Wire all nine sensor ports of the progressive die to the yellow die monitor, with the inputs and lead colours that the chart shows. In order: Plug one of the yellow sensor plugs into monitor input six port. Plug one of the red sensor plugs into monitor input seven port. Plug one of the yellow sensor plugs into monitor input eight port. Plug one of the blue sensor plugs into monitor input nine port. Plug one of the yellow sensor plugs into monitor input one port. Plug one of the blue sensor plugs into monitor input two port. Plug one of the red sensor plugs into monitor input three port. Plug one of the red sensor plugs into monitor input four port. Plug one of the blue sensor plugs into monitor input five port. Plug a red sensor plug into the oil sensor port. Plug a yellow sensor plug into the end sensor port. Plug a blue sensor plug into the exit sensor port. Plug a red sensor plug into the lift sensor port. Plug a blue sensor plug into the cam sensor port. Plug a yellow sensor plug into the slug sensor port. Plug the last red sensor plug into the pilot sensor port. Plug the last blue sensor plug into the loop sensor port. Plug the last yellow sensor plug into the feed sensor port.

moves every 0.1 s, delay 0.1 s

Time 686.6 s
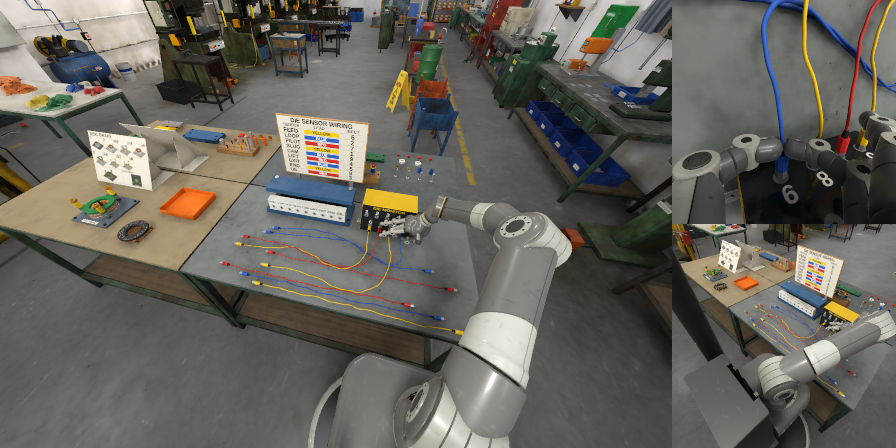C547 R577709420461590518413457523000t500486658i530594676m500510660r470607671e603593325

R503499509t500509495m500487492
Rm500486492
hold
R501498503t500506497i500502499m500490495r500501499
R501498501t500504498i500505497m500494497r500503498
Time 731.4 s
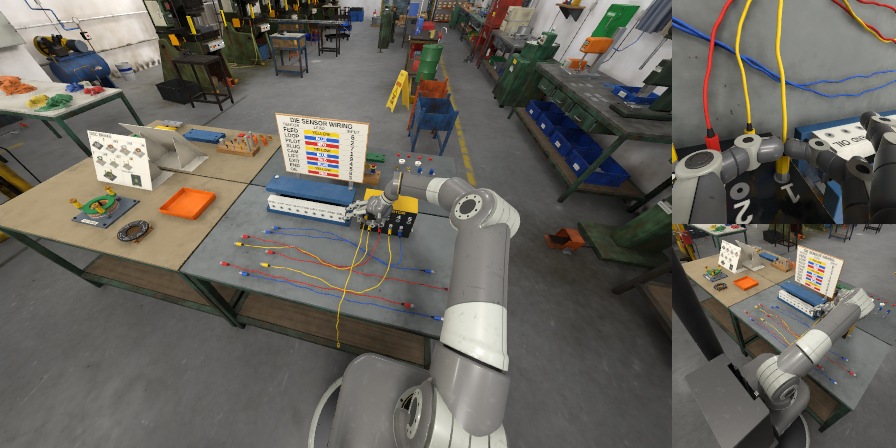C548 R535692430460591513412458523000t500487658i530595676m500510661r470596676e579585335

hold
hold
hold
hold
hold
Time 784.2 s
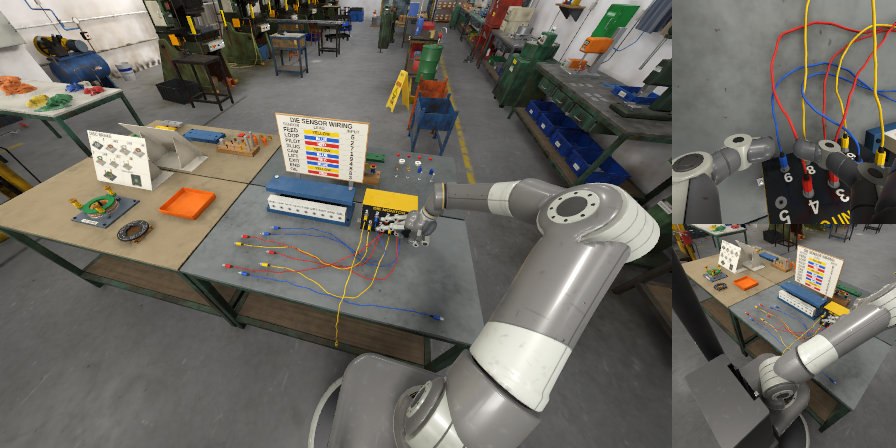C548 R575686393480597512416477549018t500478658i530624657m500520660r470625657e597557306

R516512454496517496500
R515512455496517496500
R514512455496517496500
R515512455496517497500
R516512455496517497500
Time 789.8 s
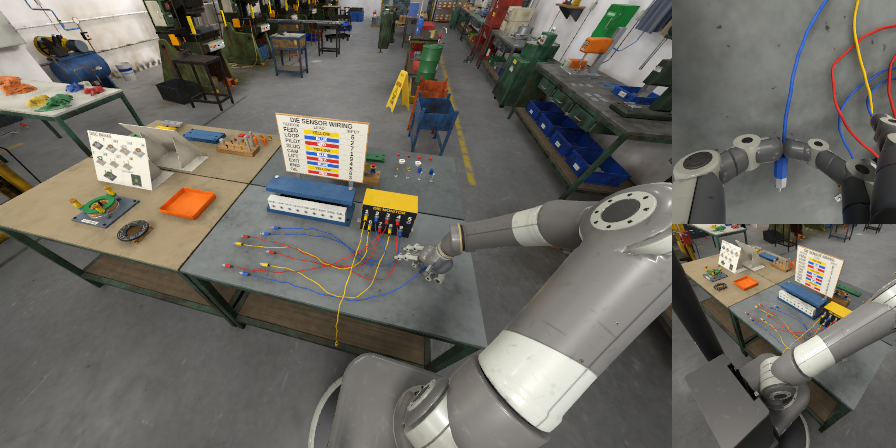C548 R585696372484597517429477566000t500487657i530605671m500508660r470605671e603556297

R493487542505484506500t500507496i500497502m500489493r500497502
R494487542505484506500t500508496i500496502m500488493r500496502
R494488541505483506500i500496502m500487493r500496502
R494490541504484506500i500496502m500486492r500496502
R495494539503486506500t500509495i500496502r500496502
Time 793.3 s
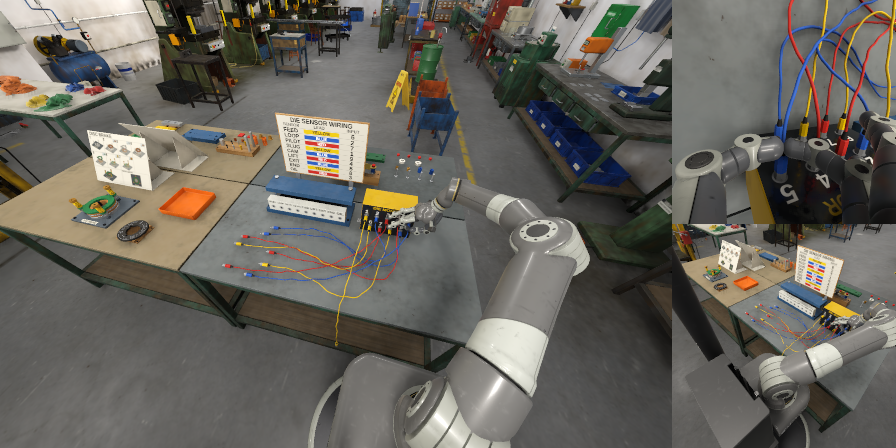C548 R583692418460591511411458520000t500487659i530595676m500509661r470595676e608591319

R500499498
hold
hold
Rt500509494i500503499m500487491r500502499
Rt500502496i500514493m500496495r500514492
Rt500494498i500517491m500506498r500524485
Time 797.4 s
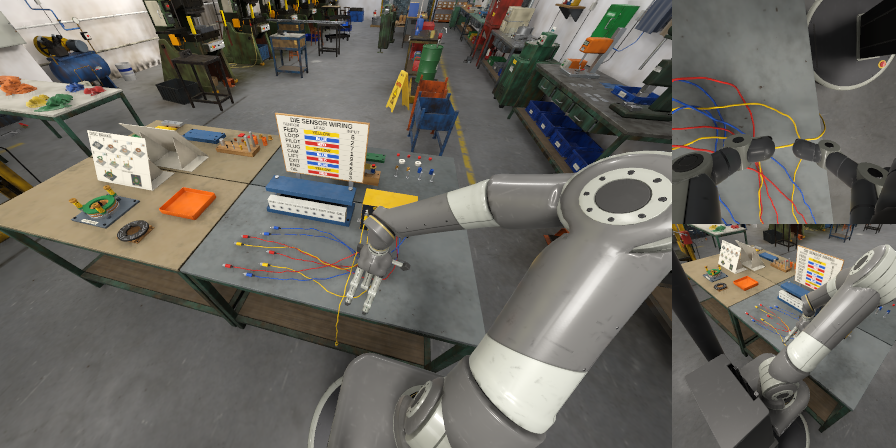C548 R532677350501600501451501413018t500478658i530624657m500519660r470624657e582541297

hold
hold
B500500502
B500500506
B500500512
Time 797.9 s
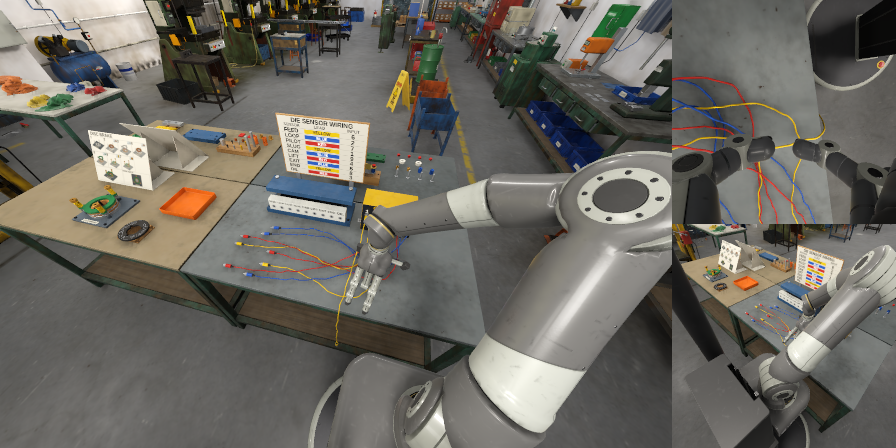C548 R532677350501600500451500413018t500478658i530624657m500519660r470624657e582542297

B500500519
B500500526
B500500533
B500500539
R499500500 B500500544
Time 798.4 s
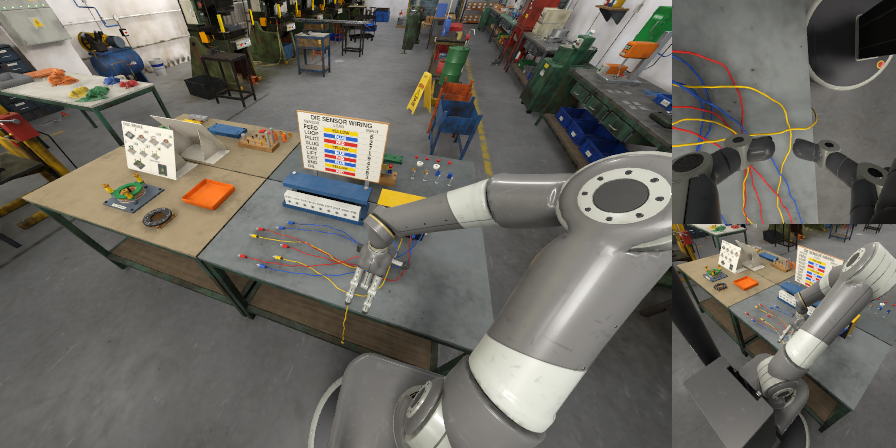C548 R532677350501600500451500413018t500478658i530624657m500519660r470624657e582542297

B500500549
B500500554
B500500560
B500500564
B500500568
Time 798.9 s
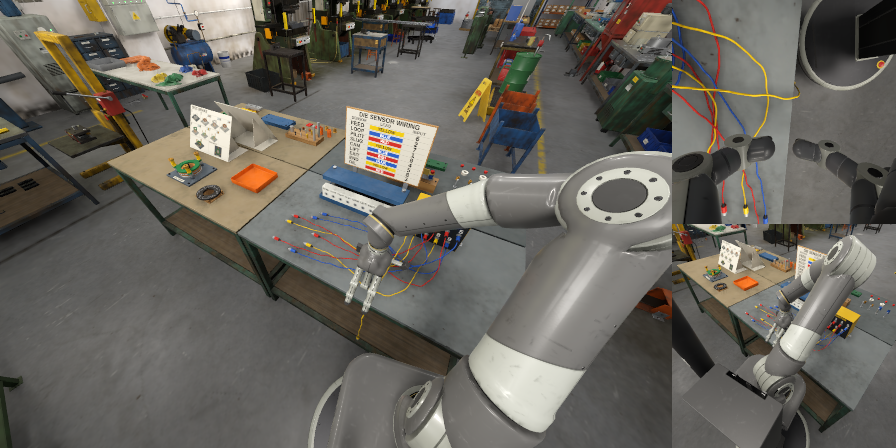C548 R532677350501600500451500413018t500478658i530624657m500519660r470624657e582542297

B501500572
R499500499 B501500575
B500500578
B500500580
B500500582
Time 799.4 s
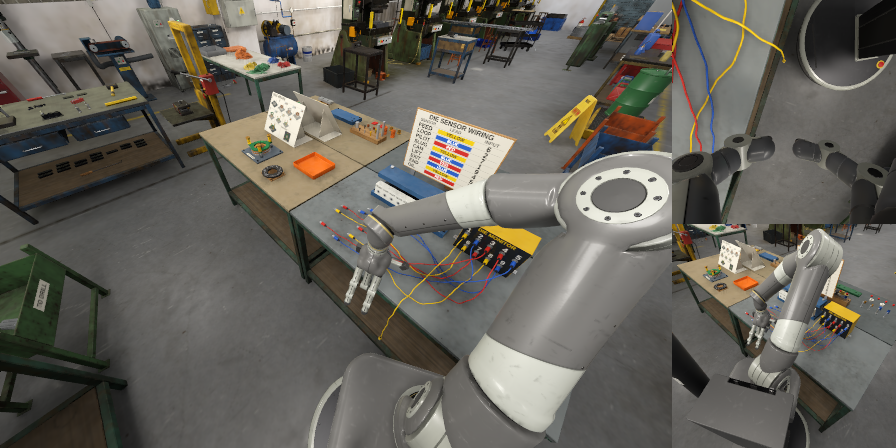C547 R532677350501600500451500413018t500478658i530624657m500519660r470624657e582542297

B500500583
B500500583
B500500584
B500500584
B500500583
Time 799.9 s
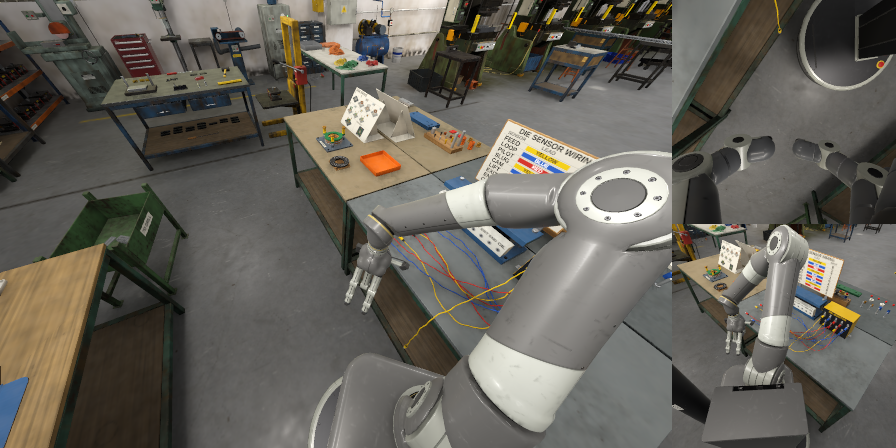C548 R531677350501600500451500413018t500478658i530624657m500519660r470624657e582542297

B500500581
B500500579
B500500576
B500500574
B500500571
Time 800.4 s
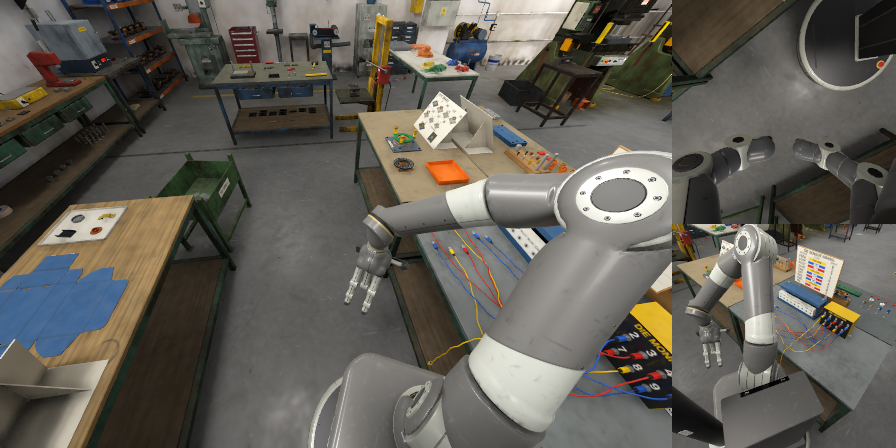C548 R531677350501600500451500413018t500478658i530624657m500519660r470624657e582542297

B500500566
R501500500 B500500562
B501500558
B501500552
B500500547
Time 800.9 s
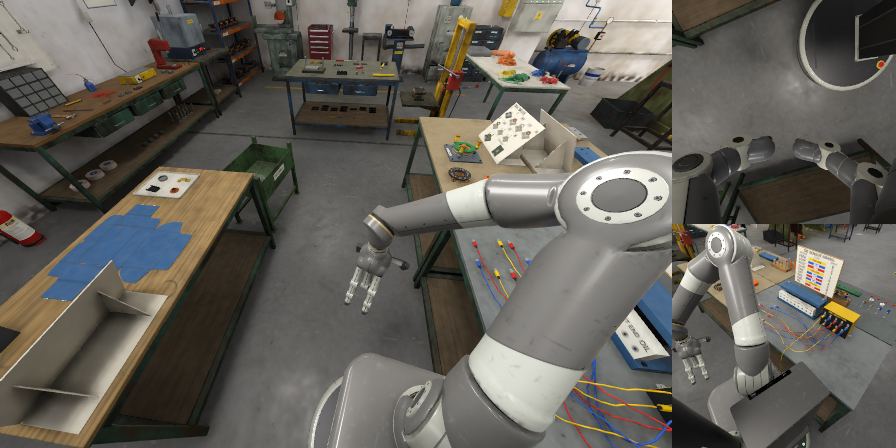C548 R532677350501600500451500413018t500478658i530624657m500519660r470624657e582542297

B500500542
B500500535
B500500529
R501500500 B500500523
B500500517
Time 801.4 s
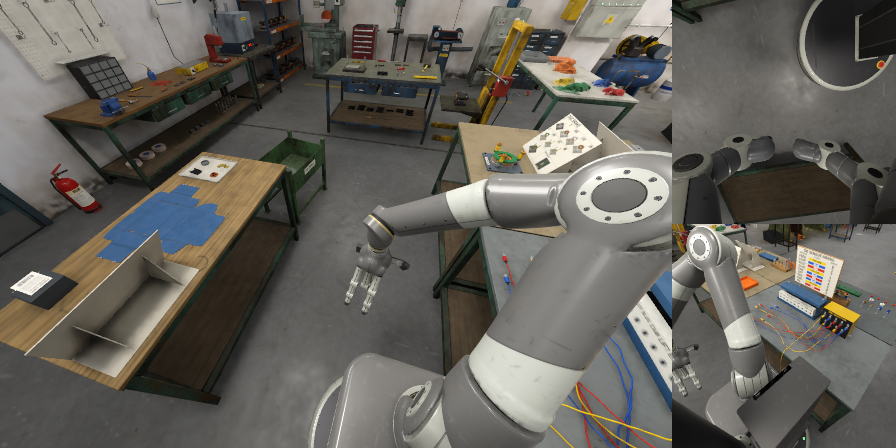C548 R532677350501600500451500413018t500478658i530624657m500519660r470624657e582542297

R501500500 B500500510
hold
B504500500
B511500499
B519500500
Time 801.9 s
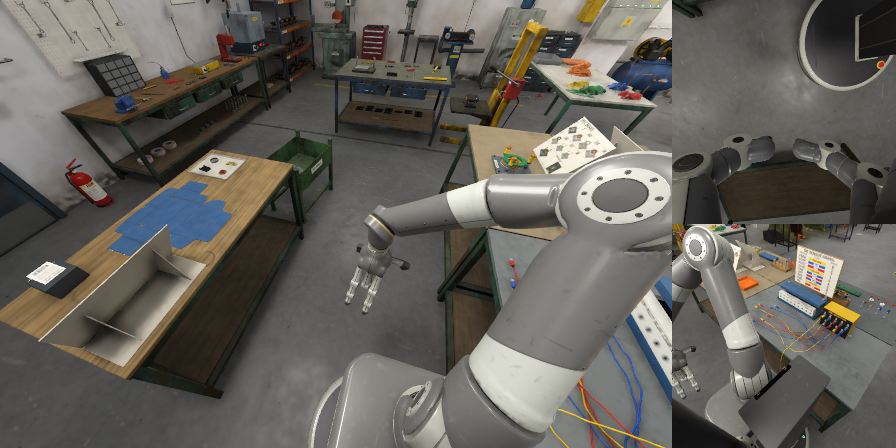C547 R532677350501600500451500413018t500478658i530624657m500519660r470624657e582541298

B526500500
B532500500
B538500500
B545500500
B551500500
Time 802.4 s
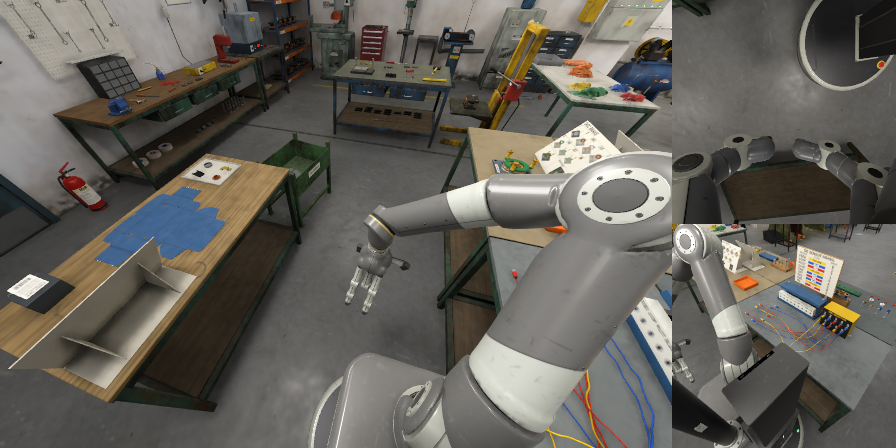C547 R532677350501600500451500413018t500478658i530624657m500519660r470624657e582541298

B555500500
B559500500
B563500500
B567500500
B569500500
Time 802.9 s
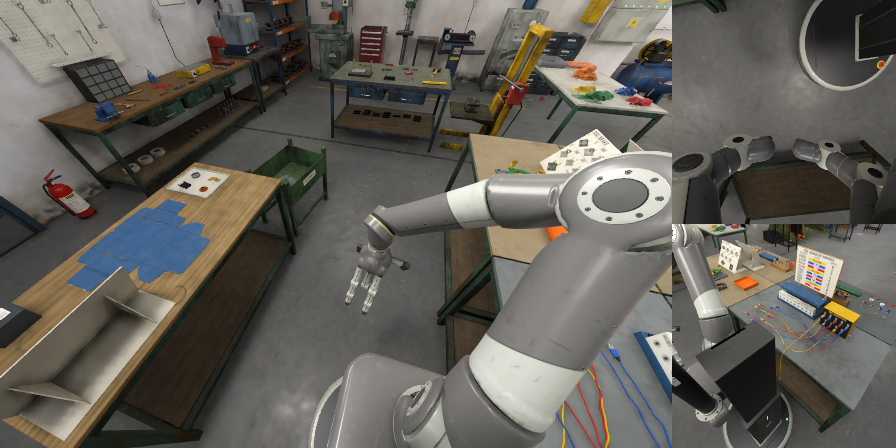C548 R532677350501600500451500413018t500478658i530624657m500519660r470624657e582541297

B570500500
B571500500
B571500500
B570500500
B568500500
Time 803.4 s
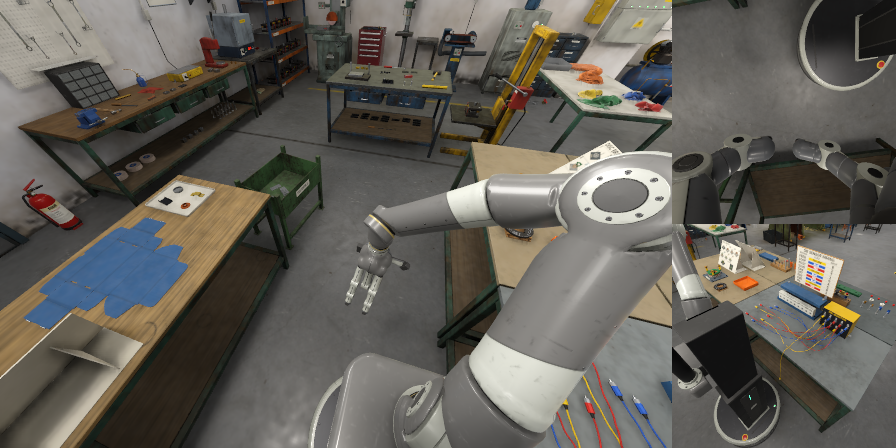C548 R532677350501600500451500413018t500478658i530624657m500519660r470624657e582542297

B566500500
B563500500
B560500500
B555500500
B550500500
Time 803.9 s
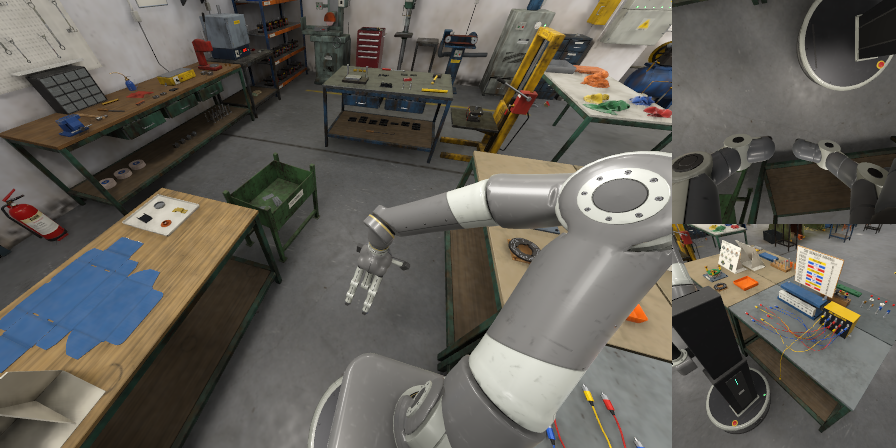C548 R532677350501600500451500413018t500478658i530624657m500519660r470624657e582542297

B545500500
B539500500
B532500500
R500499499 B525500500
B518500500
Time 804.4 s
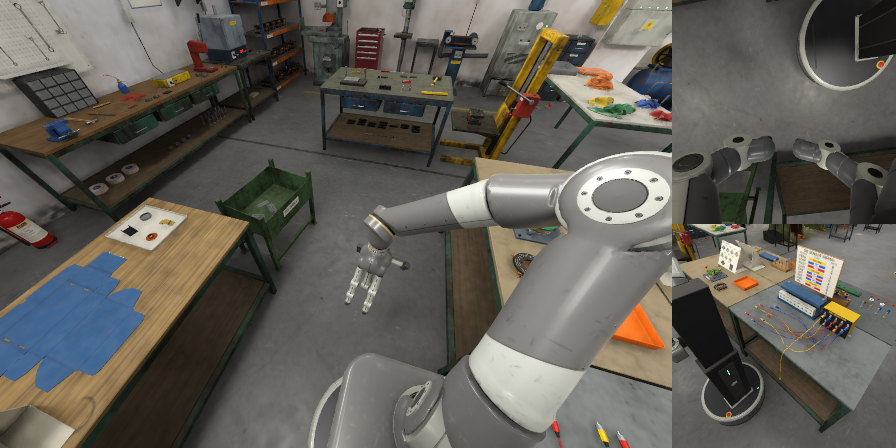C548 R532677350501600500451500413018t500478658i530624657m500519660r470624657e582542297

B511500500
hold
B501500496
B500500489
B500500482
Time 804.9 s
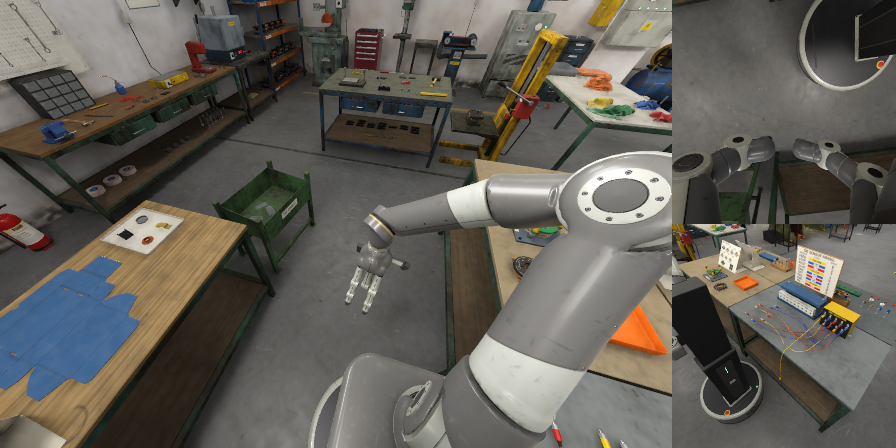C547 R532677350501600500451500413018t500478658i530624657m500519660r470624657e582541297

B499500476
B499500469
B500500463
R501500500 B500500457
B500500451
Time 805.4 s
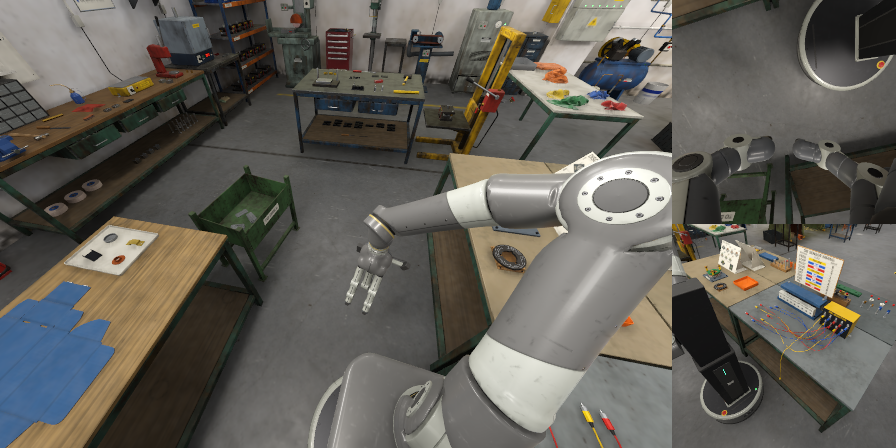C548 R532677350501600500451500413018t500478658i530624657m500519660r470624657e582541297

R501500500 B500500446
B500500442
B500500437
B500500432
B500500428
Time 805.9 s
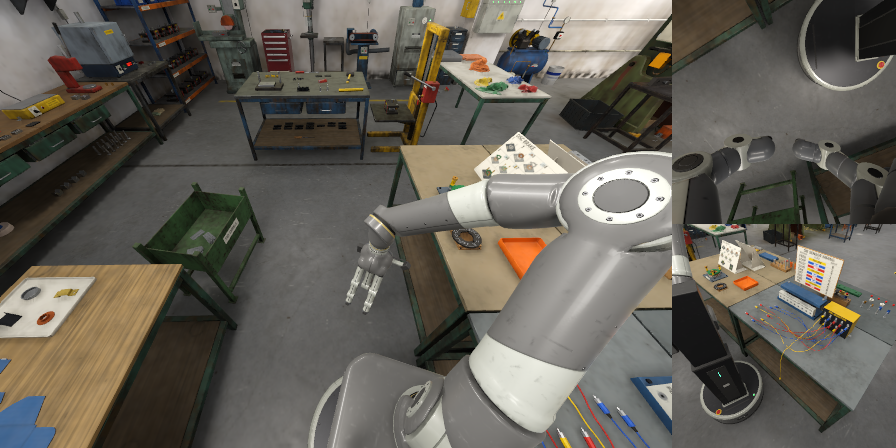C548 R532677350501600500451500413018t500478658i530624657m500519660r470624657e582542297

B500500425
B500500422
B500500420
B500500419
B500500418
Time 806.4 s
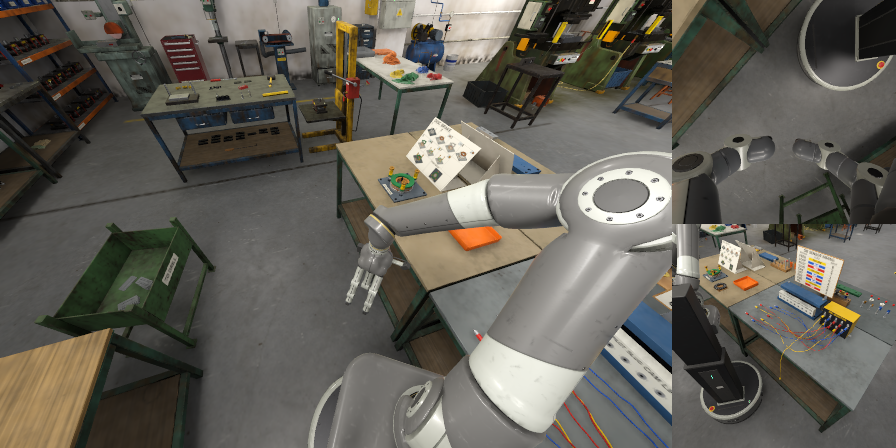C548 R532677350501600500451500413018t500478658i530624657m500519660r470624657e582542297

B500500416
B500500416
B500500417
B500500418
B500500419
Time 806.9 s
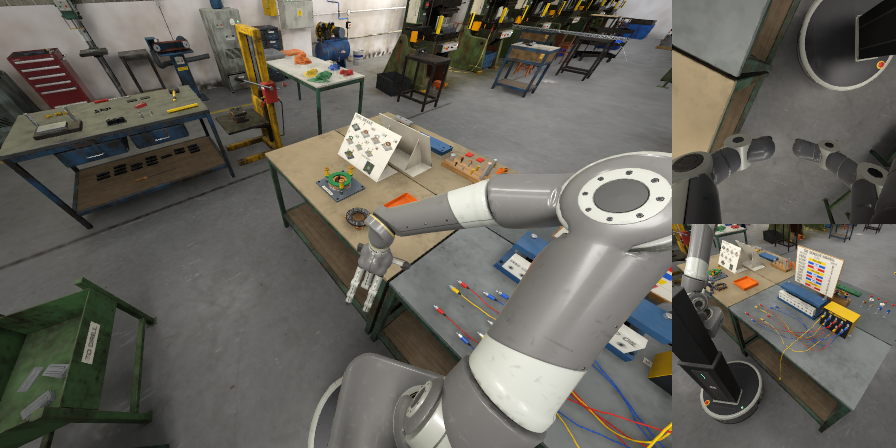C548 R532677350501600500451500413018t500478658i530624657m500519660r470624657e582542297

B500500422
B500500425
B500500428
B500500431
B500500435
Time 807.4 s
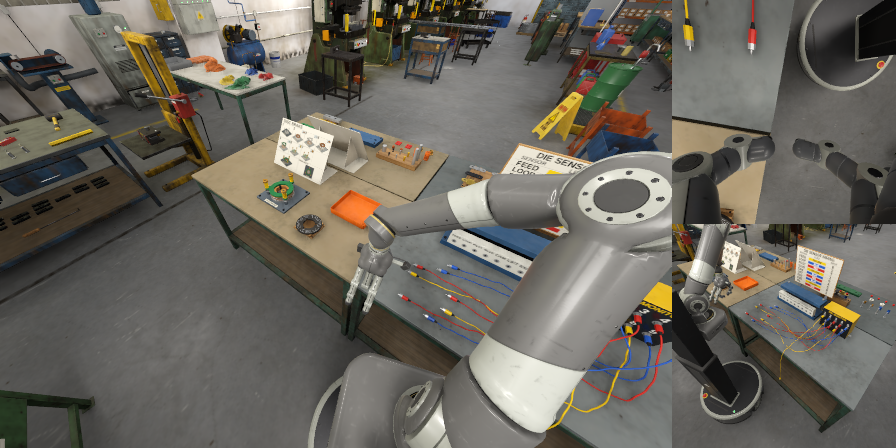C548 R532677350501600500451500413018t500478658i530624657m500519660r470624657e582542297

B500500440
B500500446
B500500451
B500500457
B500500462
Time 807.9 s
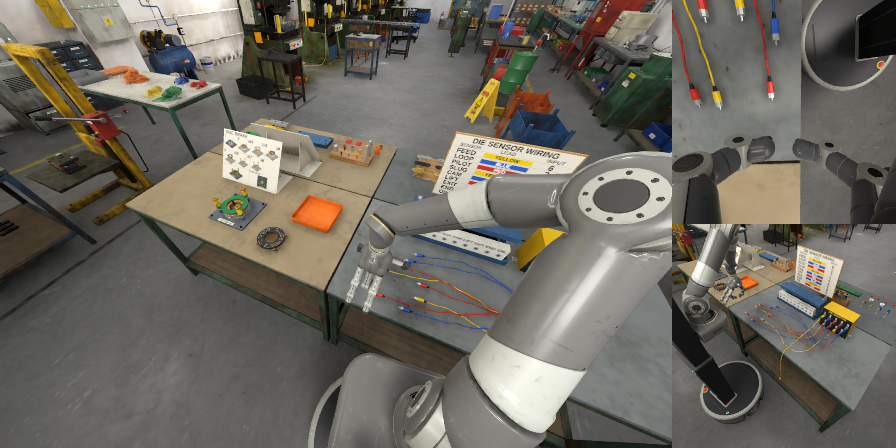C548 R532677350500600500451500413018t500478658i530624657m500519660r470624657e582542297

B500500468
B500500475
R499500500 B500500482
B500500489
B500500495
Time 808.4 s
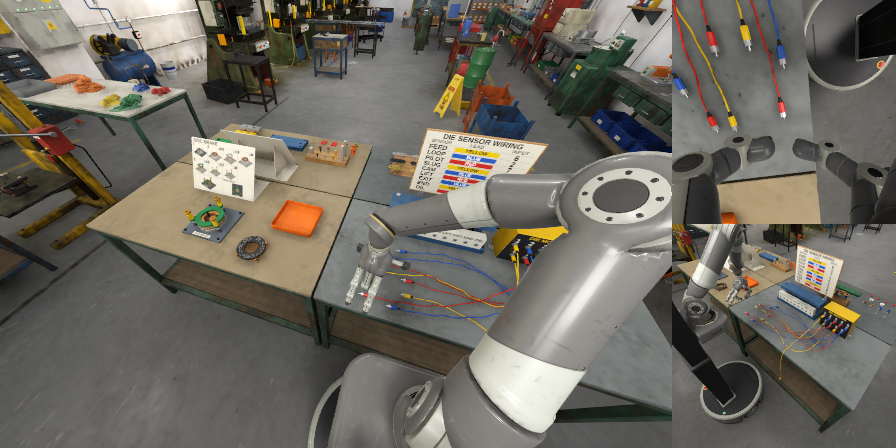C548 R532677350501600500451500413018t500478658i530624657m500519660r470624657e582542297

hold
hold
R500504500
R500510501
R500519501
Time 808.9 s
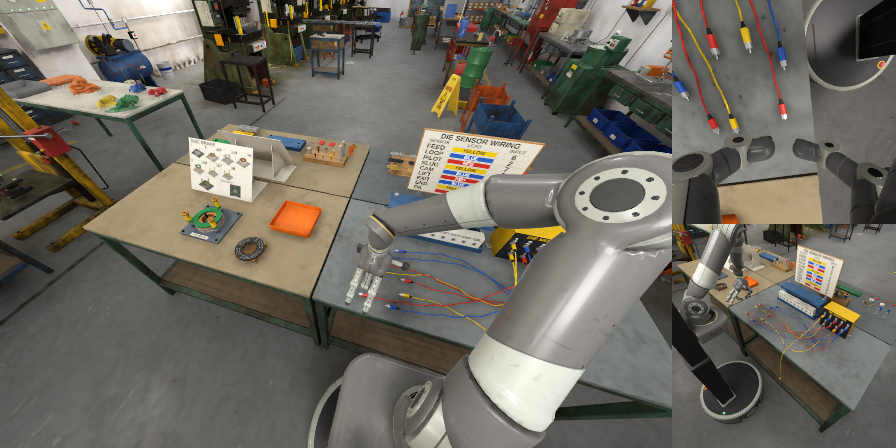C547 R532679351501600500451500413018t500478658i530624657m500519660r470624657e582543299

R501526502
R500533502
R500537503
R501535502501501501500
R501528501
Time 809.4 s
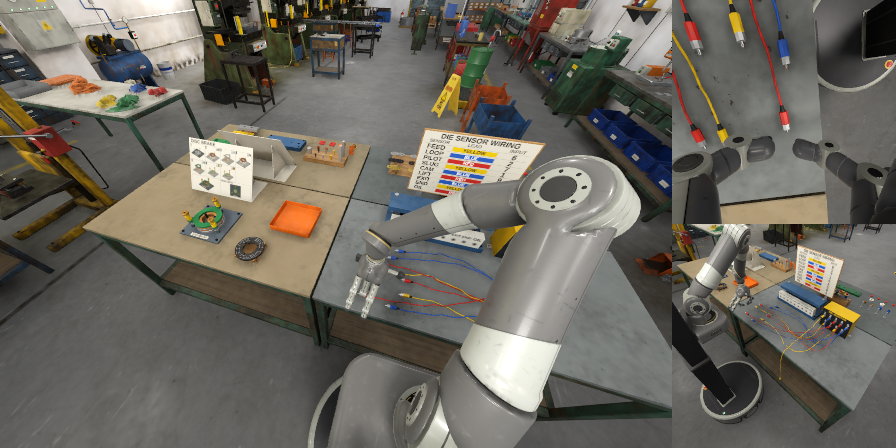C548 R532697352500600499450500413018t500478658i530624657m500519660r470624657e582552311

R501519501
R500512501
R500506501
hold
hold
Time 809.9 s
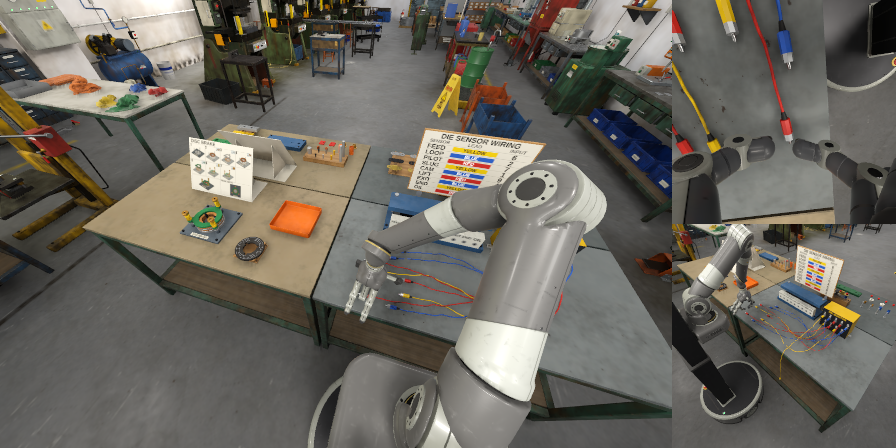C548 R533703352500600500450500413018t500478658i530624657m500519660r470624657e581556316

R501505499
R504513497
R506522496500499500500e502514511
R508528496
R506527497
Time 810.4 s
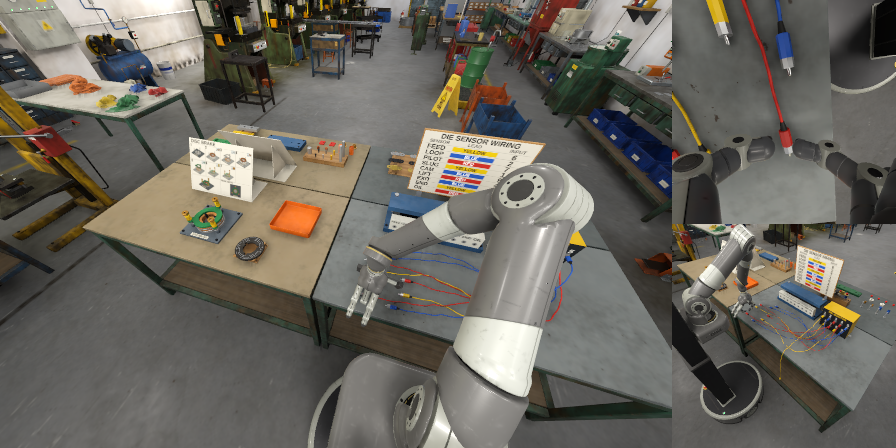C548 R535712351500600500451500413018t500478658i530624657m500519660r470624657e581561320

R502521498
R501514499
R500509499
R500504500
hold
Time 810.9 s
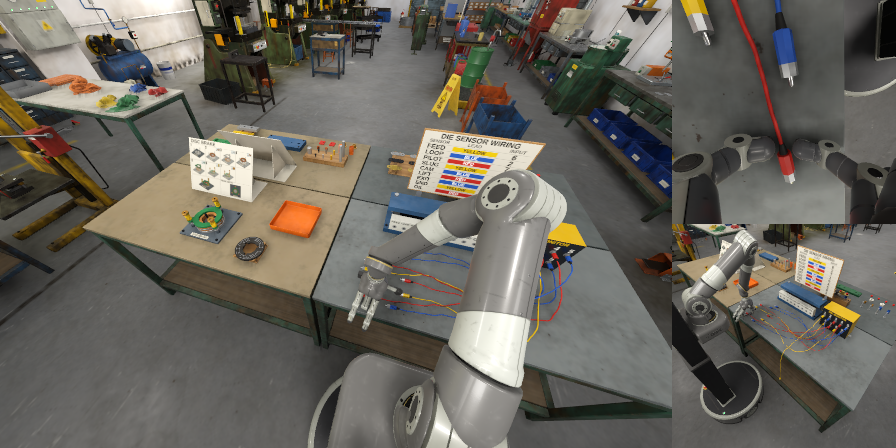C547 R536719350500600500451500413018t500478657i530624657m500519660r470624657e580566324

hold
Rt500505500m500496500
hold
Rm500496501
Rt500504501m500496501
R501501499m500496501
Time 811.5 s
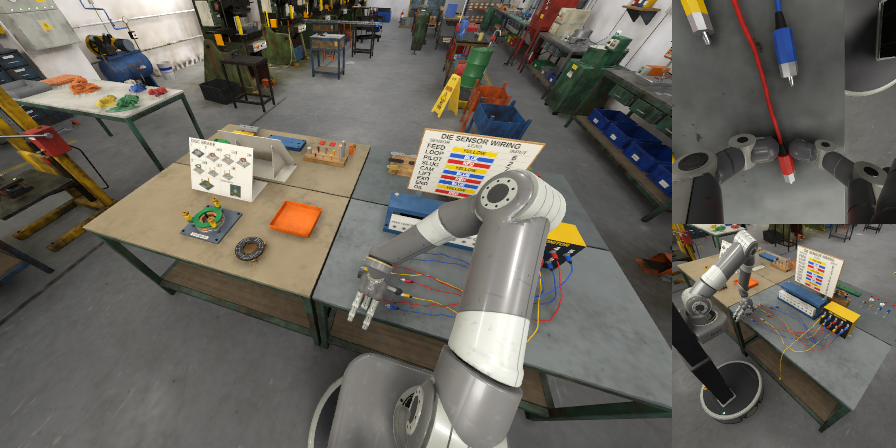C547 R535719350500600500451500413008t500483657i530624657m500515660r470624657e580566324

Rt500498500m500500501
Rt500501499i500498502m500496498r500498502
Rt500504497i500494505m500492495r500493506
Rt500508496i500493506m500487493
Rt500506497i500492506m500490495r500492506
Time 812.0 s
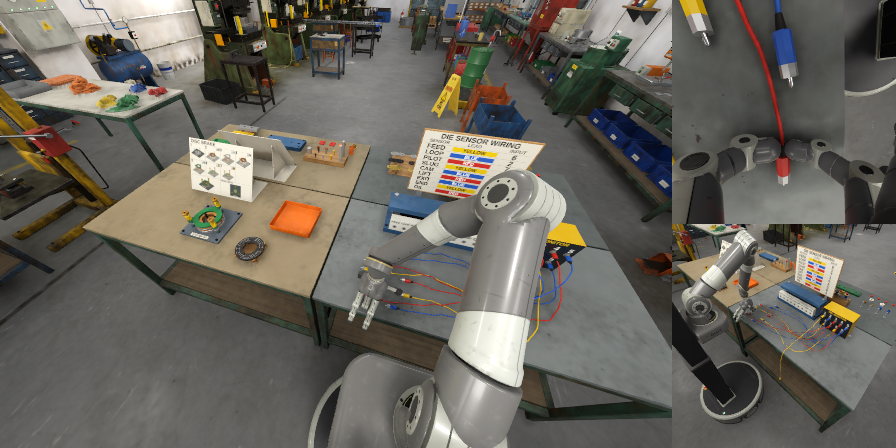C548 R536720350500600500451500413002t500485656i530620661m500510658r470619662e580566324

R500499500t500503499i500492506m500495498r500492506
R500496500t500503500i500492506m500496499r500492506
R501490500i500492505r500492505
R504484501500501500500i500492505r500492505
R510479503500503500500t500504498i500492505m500495497r500492505
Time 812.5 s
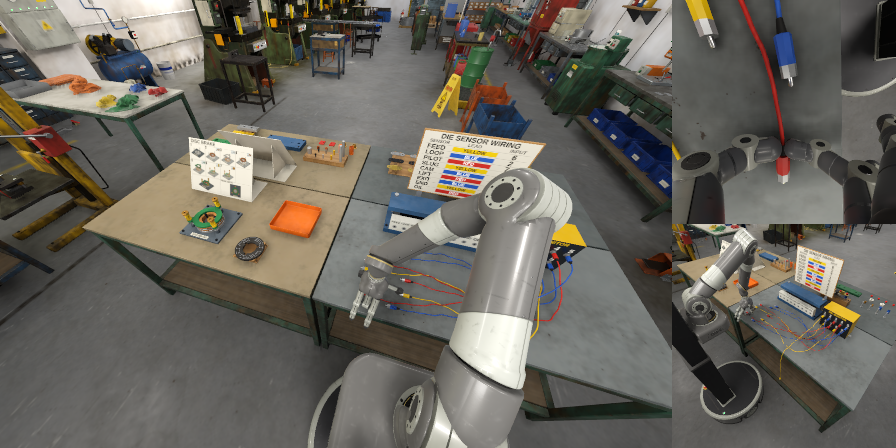C548 R537716350500600500450500413002t500485657i530607670m500511659r470607670e581563321

R519477505500507500500i500492505r500492505
R531479508501510499500t500504498i500491504m500494497r500494503
R541485510502513499500t500505497i500494503m500492496r500497501
R548491512502516499500t500504498i500495502m500494497r500498500e523495480
R551495513501517499500r500497501
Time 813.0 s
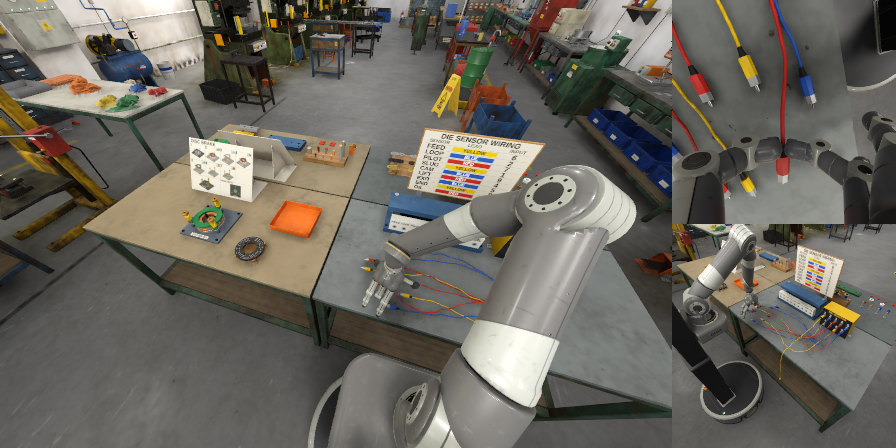C548 R555706355502600503433503426001t500486657i530597675m500510659r470598675e590556310

R552496514501517499500r500496502
R552497514502518498500
R552497513502518498500
R553497513502517498500m500493497
R553497514502517498500t500505498m500492496
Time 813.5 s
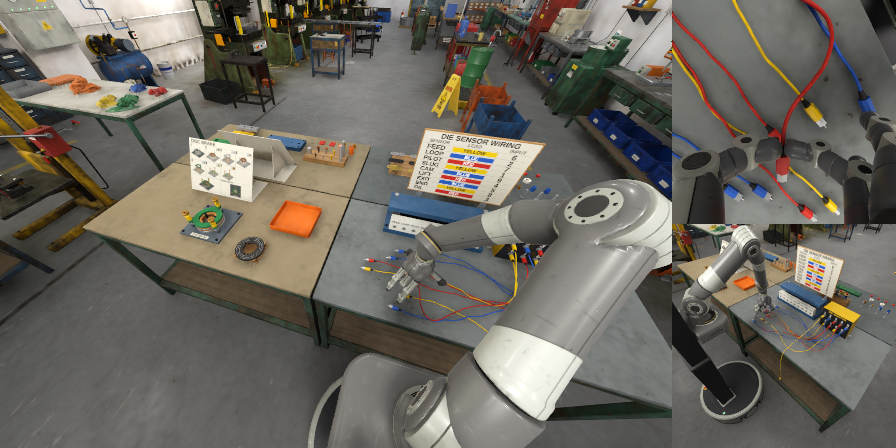C548 R584704362505600504412507452001t500486657i530595676m500510659r470595677e600557302

R552497514502517497500m500493497
R552497513501517497500t500504498
R551496514501517498500t500505497m500492496e514510495
R552496514501517497500t500504498m500493497e514511497
R552497513501517497500m500494497e511512500
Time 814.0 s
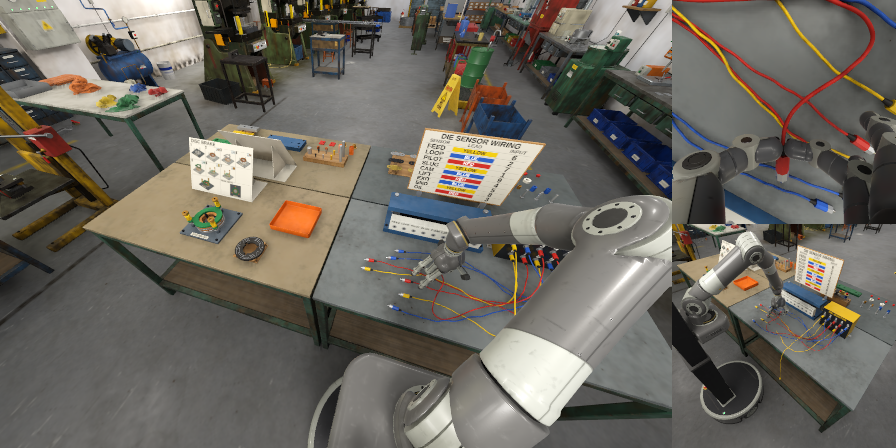C548 R613702370511599504402511483001t500486658i530595676m500510660r470595677e607562300

R552497514501517497500m500493497
R552497514501517497500t500505497m500492495
R551497514501517497500t500506497m500490495
R550498514501517497500t500507496m500489494
R545501514500515497500t500508496m500488493
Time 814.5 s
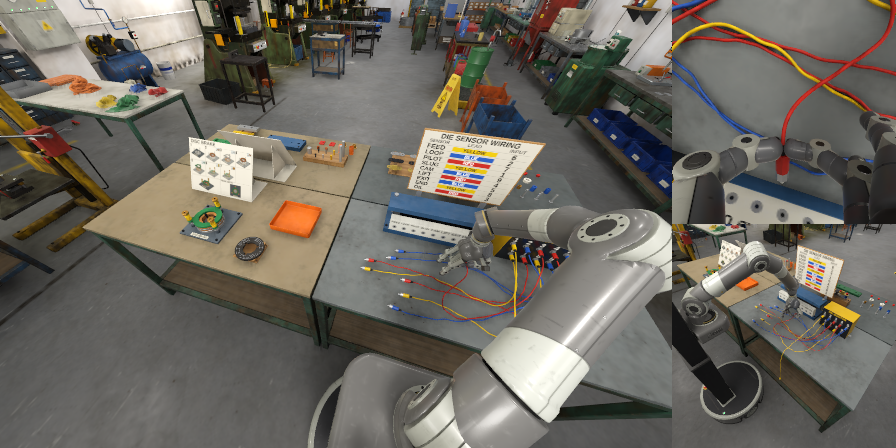C548 R642701377515599500403515517000t500486658i530595676m500510660r470595677e612570302

R536506515500511498500t500509495m500486492
R526511515500508498500
R516514514
R507513511501501499500
R503509507
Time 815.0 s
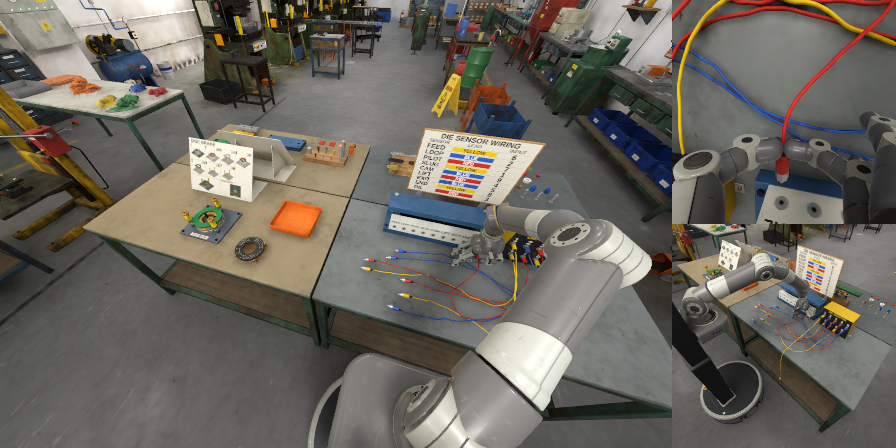C548 R654706384517599498406517529000t500487657i530595676m500510659r470595677e614583309

R501505504t500507496m500488494
Rt500505497i500499501m500493496r500499500
Rt500504498m500494497
hold
Rr500501500
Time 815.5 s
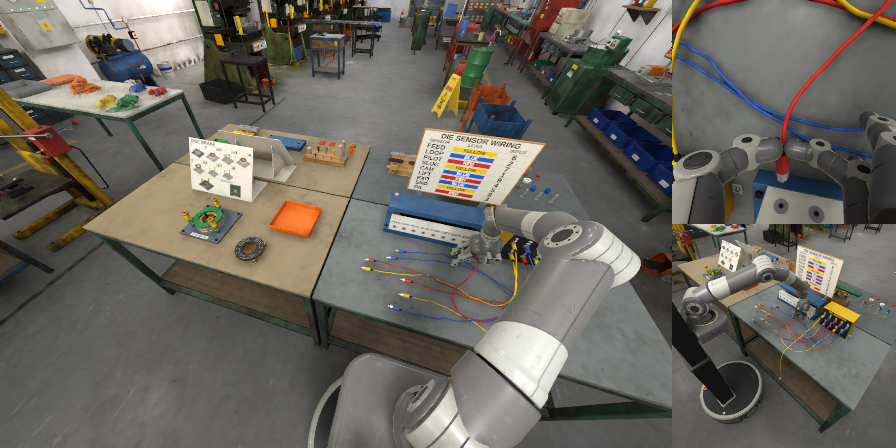C548 R655708385518598498406517529001t500486658i530594677m500510660r470593677e614584310

R501500502
R502499507
R502499511501501499500
R503499513
R503499512
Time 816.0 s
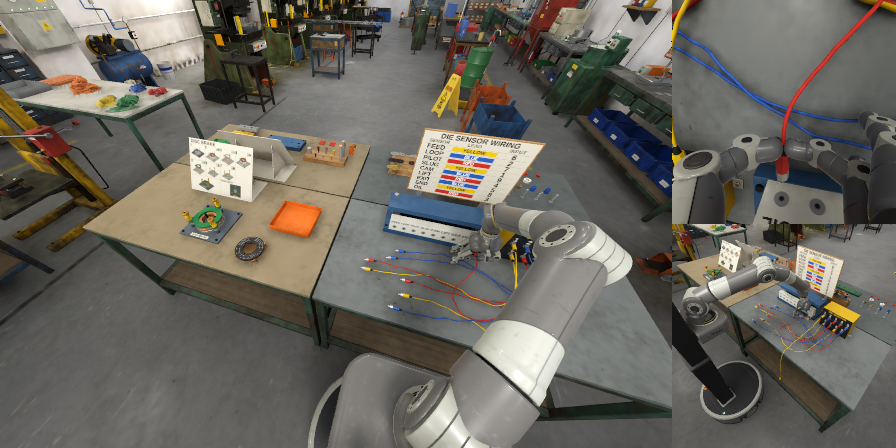C548 R656707390518598499406518530001t500486658i530594677m500510660r470595677e613587312

R503499511501500500500
R502499510
R502499507
R502500506
R502500506
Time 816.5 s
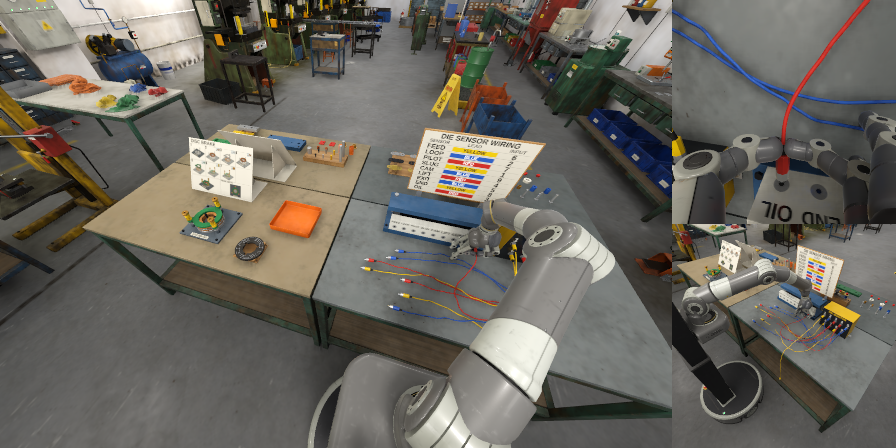C548 R657707395518598500406517530001t500486658i530594677m500510660r470595677e613590315

R501499505
R501498505t500503498i500503498m500495497r500503498
R501498506i500508496r500507496
R501498507i500511494r500510495
R501498508i500511494r500510495
